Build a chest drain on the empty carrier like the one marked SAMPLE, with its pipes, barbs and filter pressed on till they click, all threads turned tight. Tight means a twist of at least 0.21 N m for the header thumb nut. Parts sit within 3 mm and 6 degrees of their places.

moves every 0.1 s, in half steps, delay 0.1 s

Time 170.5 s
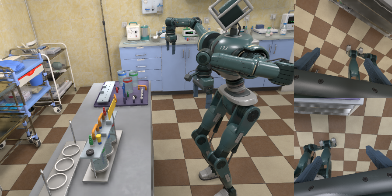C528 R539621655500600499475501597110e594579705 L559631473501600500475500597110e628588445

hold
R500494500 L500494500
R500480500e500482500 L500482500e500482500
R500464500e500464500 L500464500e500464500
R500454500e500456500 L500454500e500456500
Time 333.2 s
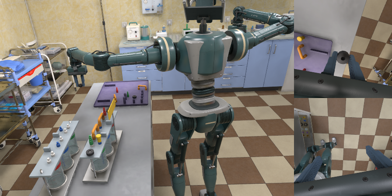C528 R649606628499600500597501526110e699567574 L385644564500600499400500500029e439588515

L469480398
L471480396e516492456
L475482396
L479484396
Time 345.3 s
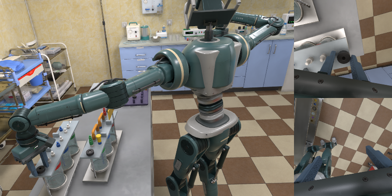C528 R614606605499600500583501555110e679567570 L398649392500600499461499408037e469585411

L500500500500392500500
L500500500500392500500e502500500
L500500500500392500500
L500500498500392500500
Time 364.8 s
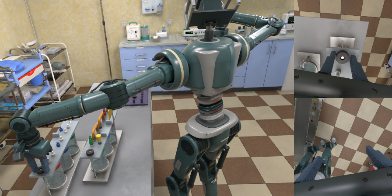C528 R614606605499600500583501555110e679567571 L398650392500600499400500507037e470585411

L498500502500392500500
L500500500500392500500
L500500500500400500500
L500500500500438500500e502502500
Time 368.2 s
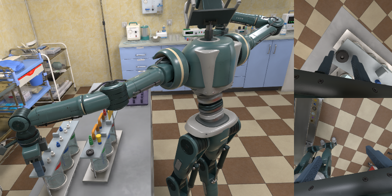C528 R614606605499600500583501555110e679567571 L398648392500600500459501591044e470586410

L496454576500484500500
L497474596500476500500
L497490606502472498500e494500504
L497496608502470498500e490506508
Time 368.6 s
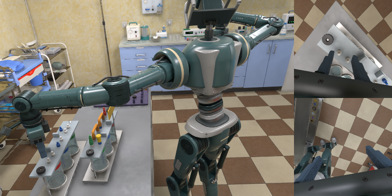C528 R614606605499600500583501555110e679567571 L397639407500600499448501585044e472582409

L499500610500468500500
L505502608500464500500
L507504606502462500500
L507506604502462500500
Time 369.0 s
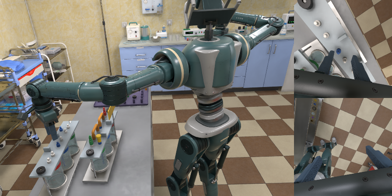C528 R614606605499600500583501555110e679567571 L397639431500600499429501570044e469582412

L509508600502462498500
L511508596502462498500
L513510592500462500500
L515510590500462500500
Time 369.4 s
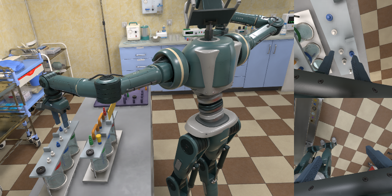C528 R614606605499600500583501555110e679567571 L399641453501600499412501547044e463583416

L515510586500462500500
L517508586502462500500
L519508584502462500500
L519510582500462500500
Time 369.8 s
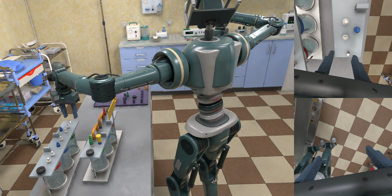C528 R614606605499600500583501555110e679567571 L402643473500600500402500520044e457585423

L521510580500462500500
L523510580500462500500
L524512578500462500500
L524512576500462498500
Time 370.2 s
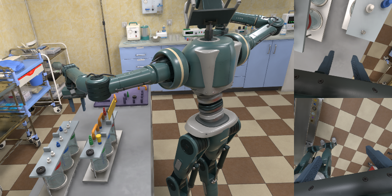C528 R614606605499600500583501555110e679567571 L406645491500600499400500491044e451588431

L526510578500462498500
L526510578500462500500
L528512576502462502500e478508548
L530512576502462500500
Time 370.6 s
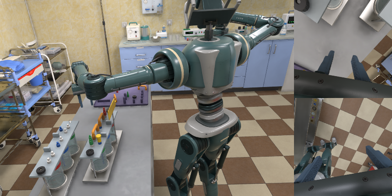C528 R614606605499600500583501555110e679567571 L412648508500600499407500463044e446591442

L532510576500462500500
L534512574500462500500
L534512576500462500500
L536514576500462500500
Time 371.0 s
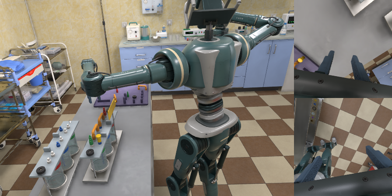C528 R614606605499600500583501555110e679567571 L420651527500600500424500435044e442594457

L540514576500462500500
L542514578500462500500
L542516578500462500500
L546516578500462500500
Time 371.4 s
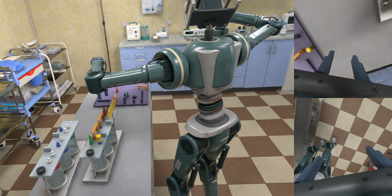C528 R614606605499600500583501555110e679567571 L428654542500600500442499418044e441597468

L551518580500462500500
L553518580500462500500e510506576
L557520582500464500500e517508580
L559522584502464500500
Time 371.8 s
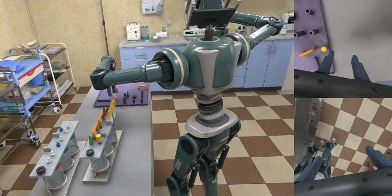C528 R614606605499600500583501555110e679567571 L440658561500600499471499404044e443600490

L563526586502464500500
L563526584500466500500
L565528580500468500500
L567532580500472500500
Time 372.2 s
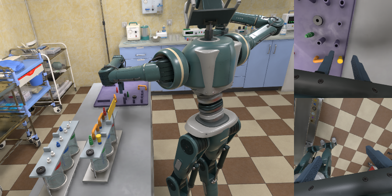C528 R614606605499600500583501555110e679567571 L452663578500600499494499400044e449604504

L566540576500476500500
L562546572500478502500
L546548554502484502500
L530544532502490500500
